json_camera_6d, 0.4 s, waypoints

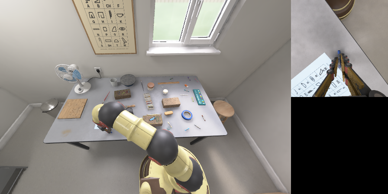R -362 331 962, -1 61 79, -56 66 -51, 10. Base. Head -3 53. Camera 991, 1 -60 -80
{"arm": {"position": [-0.362, 0.331, 0.962], "rotation": [0.828, 0.450, -0.336, -0.561, 0.656, -0.505], "gripper": 0.010}, "base": [0.000, 0.000, 0.000], "head": [-0.050, 0.921]}

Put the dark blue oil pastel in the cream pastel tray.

{"arm": {"position": [-0.267, 0.210, 0.936], "rotation": [0.907, 0.336, -0.253, -0.420, 0.719, -0.553], "gripper": 0.007}, "base": [0.000, 0.000, 0.000], "head": [-0.050, 0.921]}
